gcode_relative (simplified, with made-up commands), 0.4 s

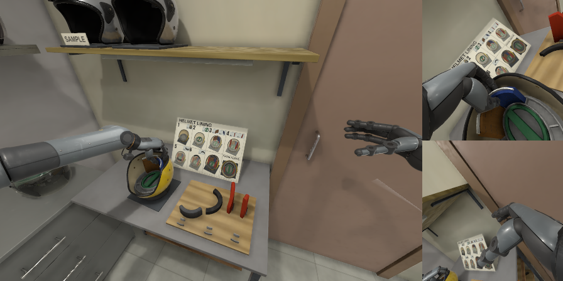R 476 -394 384, 46 86 -23, 89 -45 10, 96, tips 17 -13 122, 29 106 123, 6 107 125, -18 107 121. L 674 210 155, 15 -10 -98, -63 75 -17, 14, tips 16 -28 123, 25 -60 124, 6 -57 124, -14 -43 56. Base. Camera 139 -2 607, 83 -2 -55, -2 -100 0

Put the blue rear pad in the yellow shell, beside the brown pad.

T2 G91 G1 X0.4 Y0.0 Z1.7 A0.0 B0.0 C0.0 S16.1
T2 M100 (thumb) -0.1 -2.8 0.0
T2 M100 (middle) 0.0 -1.8 0.4
M100 (base) -0.1 0.0 0.0
